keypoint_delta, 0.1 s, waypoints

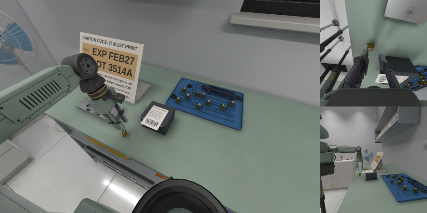R -157 421 310, 29 95 -9, 29 0 96, 27. Base. Head 21 46. Camera 1318, 0 73 69, 100 0 0

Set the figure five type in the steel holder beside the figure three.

R526501484451510522437510516 B500500500 E499500
